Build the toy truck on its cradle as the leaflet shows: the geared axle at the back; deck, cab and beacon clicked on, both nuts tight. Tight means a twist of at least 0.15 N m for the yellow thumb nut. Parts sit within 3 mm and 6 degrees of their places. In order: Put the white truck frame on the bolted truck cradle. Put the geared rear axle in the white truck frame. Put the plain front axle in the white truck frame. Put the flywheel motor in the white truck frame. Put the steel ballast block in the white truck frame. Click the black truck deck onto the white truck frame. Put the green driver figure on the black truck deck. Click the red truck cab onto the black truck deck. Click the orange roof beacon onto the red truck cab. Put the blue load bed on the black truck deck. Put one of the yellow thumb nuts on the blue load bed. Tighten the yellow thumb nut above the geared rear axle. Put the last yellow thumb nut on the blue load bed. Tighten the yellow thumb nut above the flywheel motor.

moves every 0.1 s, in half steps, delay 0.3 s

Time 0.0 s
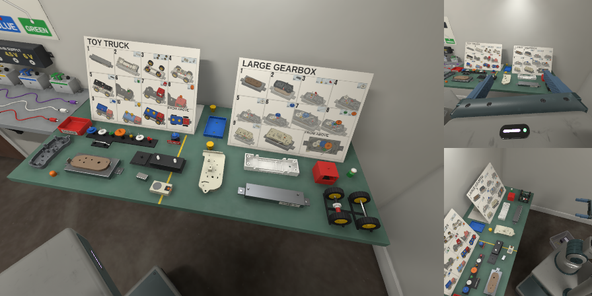C548 R512558234509508599599486492110e440496181

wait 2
R500502503495498496500
R501506508488494490500
R501510514479490485500
R502516517472486480500
R505520519465480474500
R506524521458474469500
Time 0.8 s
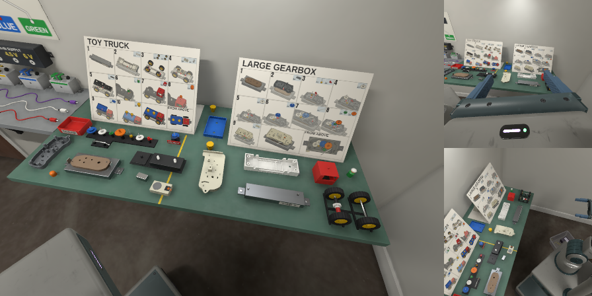C548 R512559235507513599598481496110e441494184

R509526523452468464500
R514528521446462459500e518466579
R519530521441454455500e521466592
R528530520441446452500e521470597
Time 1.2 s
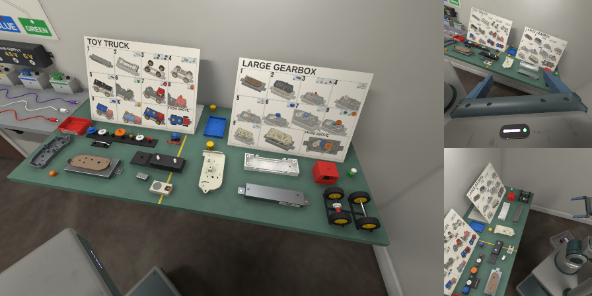C548 R513563239496540592591463520110e444488194

R536526519439438451500e520476602
R546522519437428451500e518480610
R554516526434420454500e519486619
R563510536433414456500e516494624
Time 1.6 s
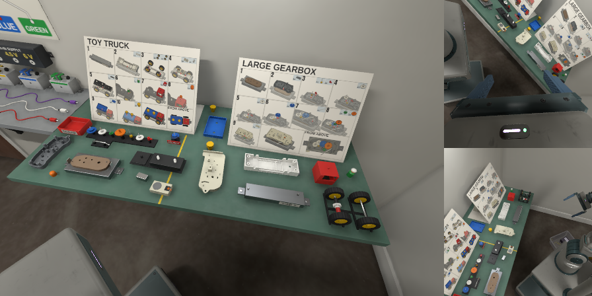C548 R517569243488573568565454561110e447483209

R572506548435406460500e514502625
R575504563435400465500e514512625
R575506582436398471500
R572508605436394477500
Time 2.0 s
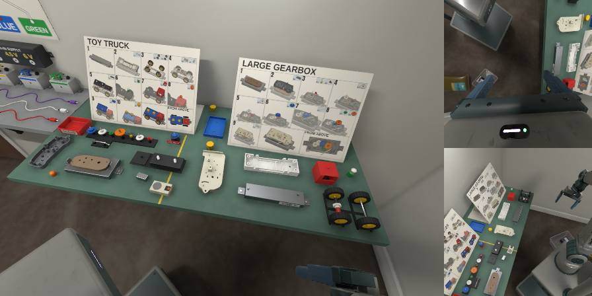C548 R528572249493598518503482598110e451480234

R564516624439392484500
R554528639439394489500e503544611
R543540651441396493500
R528552656444400499500
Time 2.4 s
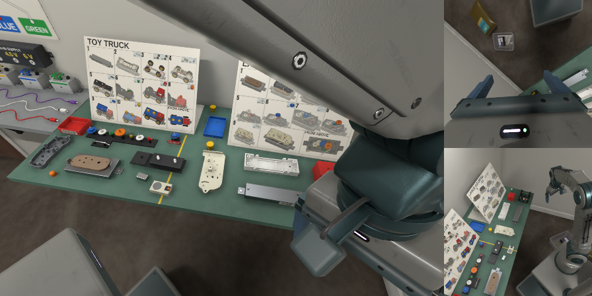C548 R546574270523593471428537559110e454487268

R511566658448404501500
R496576654451410504500
R481584644454418506500e494560570
R470588633458424507500e495556560
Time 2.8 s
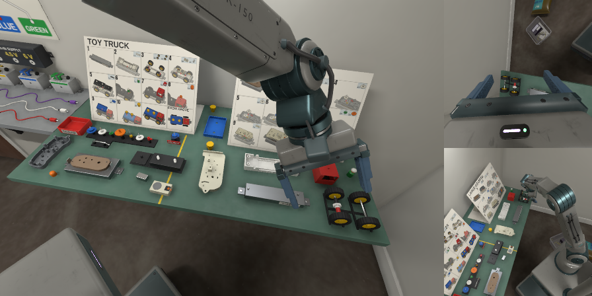C548 R553584303553577463415547475110e454499290

R464588617464430507500e493554553
R459584601469440506500e491550546
R459578582474450507500
R463566565478458508500
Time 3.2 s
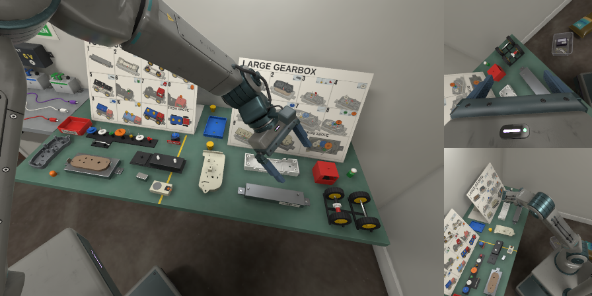C548 R548603333569569476447524419110e452512304

R468554549483466505500
R475538534489476504500
R484524520495486503500
R495508506499494502500
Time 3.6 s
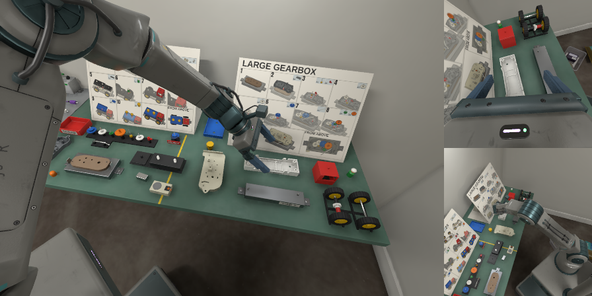C548 R540619350572569488479504402110e451520311

R499502502
R500500500500500500500
hold
hold
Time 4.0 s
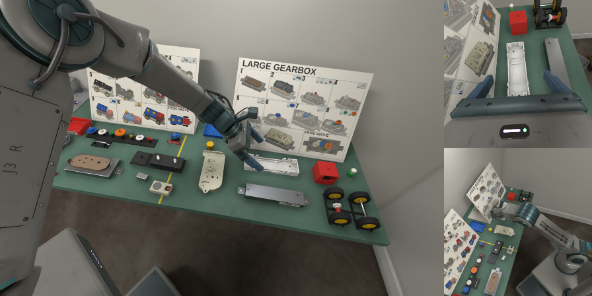C548 R537623354572569492488500401110e450522312

R500498500
hold
R500498500
hold
hold
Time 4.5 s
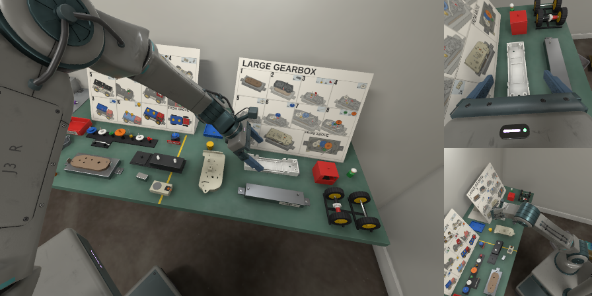C548 R537623354572569491488500401110e450522312

R504514501500500500483
R509530502500500500470
R513542503
R514542501
R514538499
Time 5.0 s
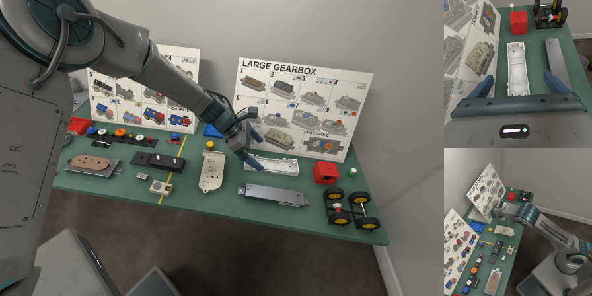C548 R537625354572569491488500401082e451524314

R513530500500498500500
R508520499
R507514498
hold
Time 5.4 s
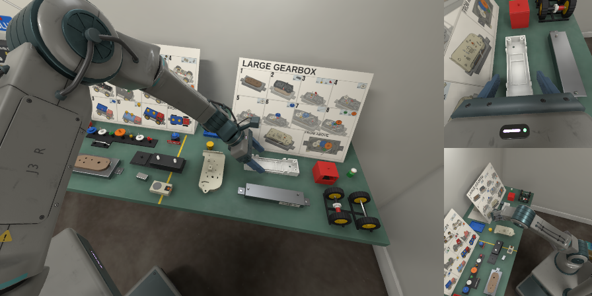C548 R540633354572569491488500401080e452530317

hold
R500500500500500500460
R500500500500500500460
R500500500500500500460
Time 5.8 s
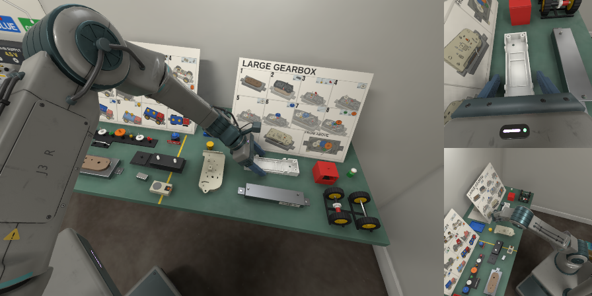C548 R541636354572569492489500401080e453532318

R498500499500500500490
R498500499500500500490
R500500500500500500490
hold
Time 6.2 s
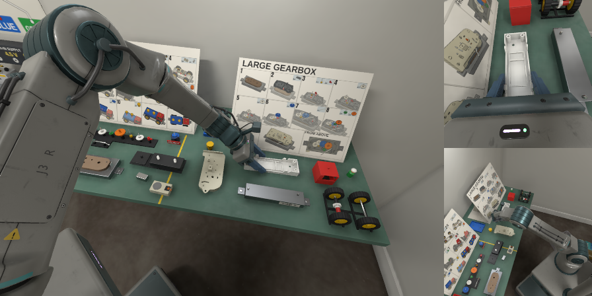C548 R541636354572569492489500401056e453532318

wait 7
R500502500
hold
hold
R501484498
R497466497
R482450488500504500500
R465450477500506500500
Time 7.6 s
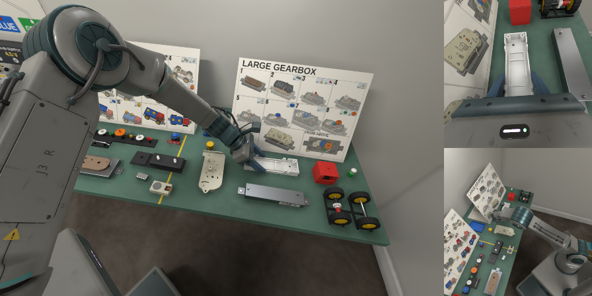C548 R541636354572569492489500401056e453531318

R462466477500506500500
R468488479500506500500
R483500489
hold
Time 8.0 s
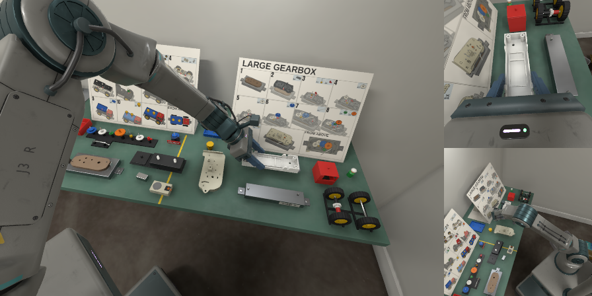C548 R537627352572569491487500401056e451524314

R500500500
hold
R500500497
R504500483
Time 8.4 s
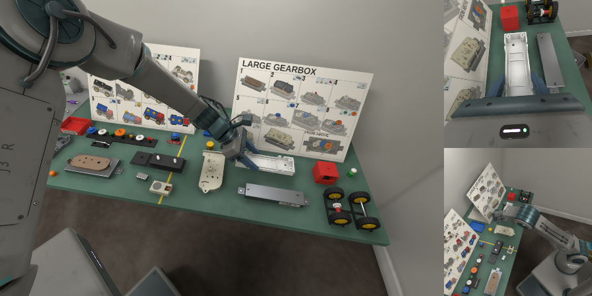C548 R533626349571569489484500401056e448522313

R509500466
R513500449
R516498439
R516500433
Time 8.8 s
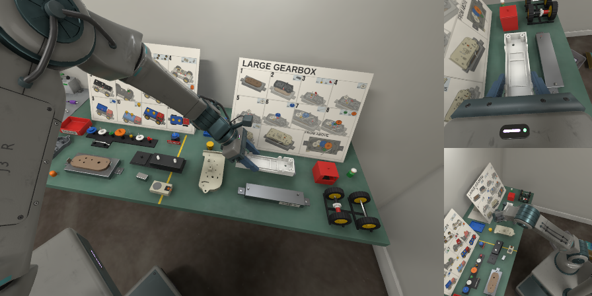C548 R534626347571569489484500401056e447521312

R516500433498500499500
R514504442
R512508453
R507514472
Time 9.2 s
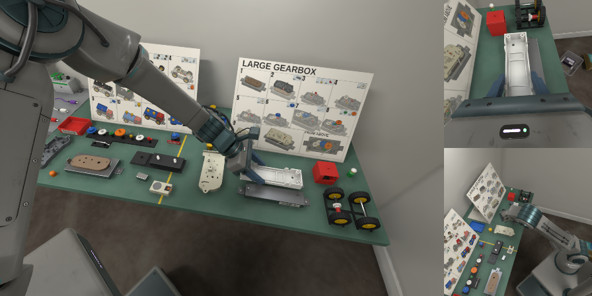C548 R537626334571569489485500401056e445519311

R503516490
R501516498
R502514501
R500512500
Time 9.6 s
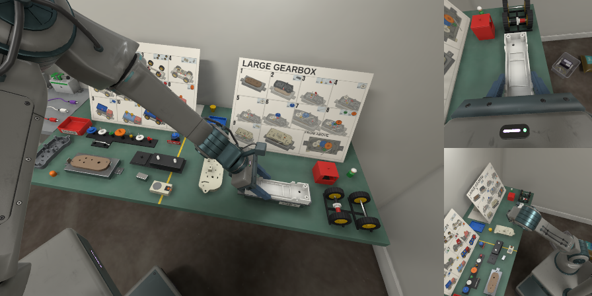C548 R539628325572569489485500401056e443522313

R500512500
hold
hold
R500504500
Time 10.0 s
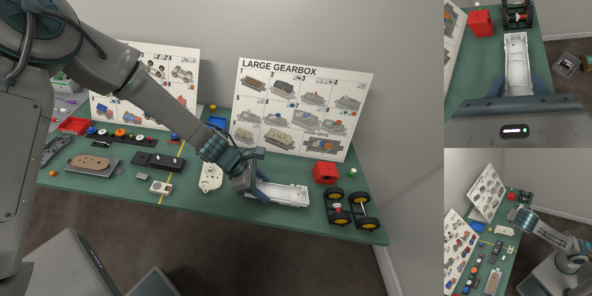C548 R539631326572569489485500401056e443524314

R500502500500500500514
hold
hold
hold
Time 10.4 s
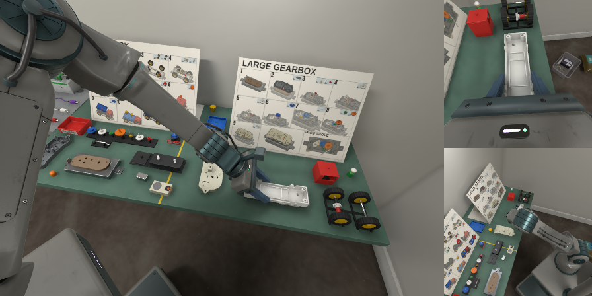C548 R539631326572569489485500401056e443524314

hold
hold
R498482499
R501462498
R521446494
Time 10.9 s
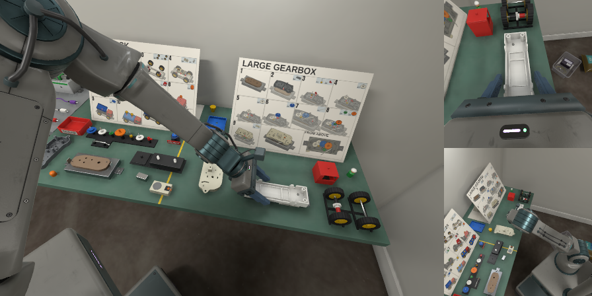C548 R539631326572569489485500401070e443524314

R547442489500500500514
R582456482
R610478476500500500514
R625496473
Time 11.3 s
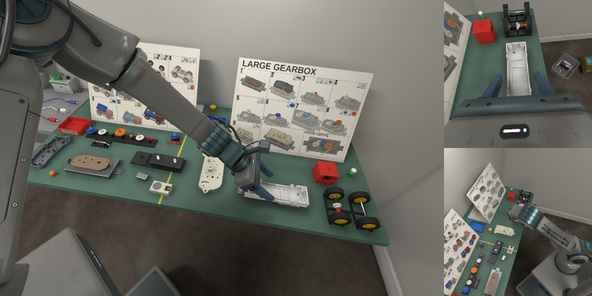C548 R544621325572569489485500401083e448515308

R624504472502500501513
R611510474
R597514479
R571514486
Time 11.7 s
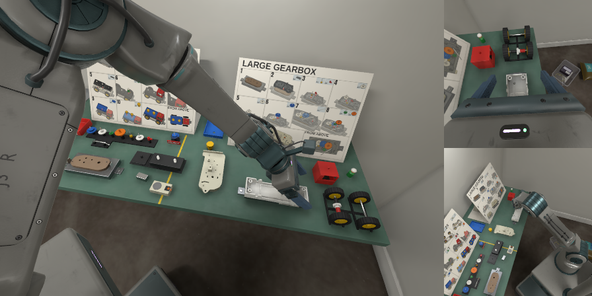C548 R566619320572569488485499401110e462516306

R543510491
R518506497
hold
hold
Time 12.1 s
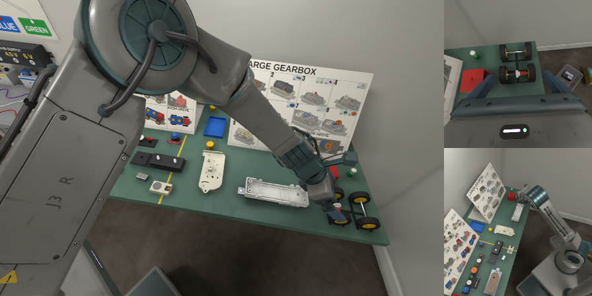C548 R585622315571569489484500401110e481521302

R500500500
R502502501
R507514501
R513526500
R518536500
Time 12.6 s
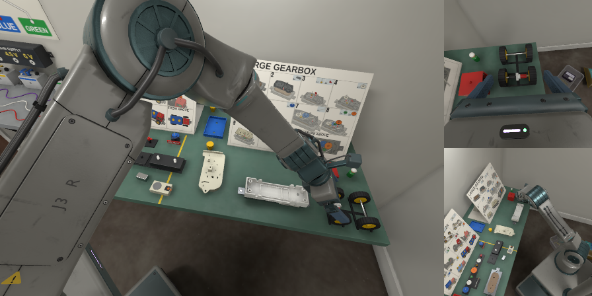C548 R586622315571569489485500401110e482522302

R518540500
R516536500
R513528500500498500500
R508520499
